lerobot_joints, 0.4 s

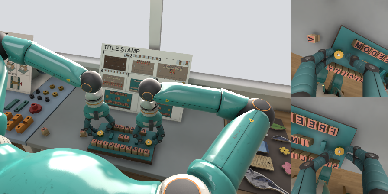R joints 111 59 -68 126 -84 92 -21, 394 -94 857, 0 -1 -100, 39 -92 1, 29, tips 0 -24 145, 12 22 146, -12 23 146. L joints 140 63 -103 128 -76 68 23, 390 100 855, 1 0 -100, 41 -91 0, 29, tips 0 24 145, 12 -22 147, -12 -23 146. Torso joints 356. Base. Camera -77 -196 1451, 76 19 -63, 25 -97 1
{"right_j1.pos": 111.4, "right_j2.pos": 59.2, "right_j3.pos": -68.0, "right_j4.pos": 126.0, "right_j5.pos": -83.9, "right_j6.pos": 92.4, "right_j7.pos": -20.7, "right_grip.pos": 23, "right_thumb_x.pos": 0.0, "right_thumb_y.pos": -23.5, "right_thumb_z.pos": 145.0, "right_index_x.pos": 11.5, "right_index_y.pos": 22.4, "right_index_z.pos": 146.1, "right_middle_x.pos": -11.5, "right_middle_y.pos": 22.8, "right_middle_z.pos": 146.5, "left_j1.pos": 140.1, "left_j2.pos": 62.6, "left_j3.pos": -102.8, "left_j4.pos": 128.0, "left_j5.pos": -75.6, "left_j6.pos": 68.1, "left_j7.pos": 22.6, "left_grip.pos": 23, "left_thumb_x.pos": 0.0, "left_thumb_y.pos": 23.6, "left_thumb_z.pos": 145.5, "left_index_x.pos": 11.5, "left_index_y.pos": -22.2, "left_index_z.pos": 146.6, "left_middle_x.pos": -11.5, "left_middle_y.pos": -22.6, "left_middle_z.pos": 146.3, "t1.pos": 356.0, "forward.pos": 0.0, "left.pos": 0.0, "turn_left.pos": 0.0}

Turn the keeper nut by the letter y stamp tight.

{"right_j1.pos": 110.5, "right_j2.pos": 58.9, "right_j3.pos": -67.0, "right_j4.pos": 126.4, "right_j5.pos": -84.4, "right_j6.pos": 93.4, "right_j7.pos": -71.2, "right_grip.pos": 23, "right_thumb_x.pos": 0.0, "right_thumb_y.pos": -23.2, "right_thumb_z.pos": 145.0, "right_index_x.pos": 11.5, "right_index_y.pos": 21.9, "right_index_z.pos": 146.1, "right_middle_x.pos": -11.5, "right_middle_y.pos": 22.4, "right_middle_z.pos": 146.4, "left_j1.pos": 143.9, "left_j2.pos": 61.7, "left_j3.pos": -107.7, "left_j4.pos": 127.7, "left_j5.pos": -74.0, "left_j6.pos": 65.0, "left_j7.pos": 72.4, "left_grip.pos": 23, "left_thumb_x.pos": 0.0, "left_thumb_y.pos": 22.9, "left_thumb_z.pos": 145.4, "left_index_x.pos": 11.5, "left_index_y.pos": -22.6, "left_index_z.pos": 146.7, "left_middle_x.pos": -11.5, "left_middle_y.pos": -22.7, "left_middle_z.pos": 146.2, "t1.pos": 356.1, "forward.pos": -0.1, "left.pos": 0.2, "turn_left.pos": 0.0}
